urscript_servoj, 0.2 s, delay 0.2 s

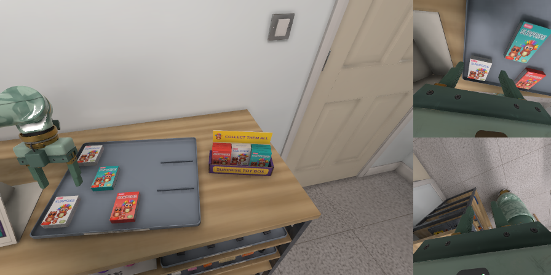R joints 84 65 -79 107 -132 110 70, 461 -340 97, 1 0 -100, -89 -45 -1, 39. L joints 61 97 -69 106 131 -104 68, 299 510 75, -23 -11 -97, 45 -89 0, 78. Torso joints 312. Base. Head 22 41. Camera 154 32 506, 70 28 -66, 37 -93 0
servoj([1.4639, 1.1286, -1.3738, 1.8741, -2.3000, 1.9112, 1.2251]) # right
rq_move(165) # right
servoj([1.0731, 1.6910, -1.2039, 1.8553, 2.2871, -1.8122, 1.1867]) # left
rq_move(74) # left
set_torso([0.312])
set_base([0.000, 0.000, 0.0000])
set_head([0.3838, 0.7163])

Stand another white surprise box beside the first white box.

servoj([1.0710, 1.6963, -1.2067, 1.8522, 2.2827, -1.8068, 1.1723]) # left
set_base([0.000, 0.000, -0.0001])
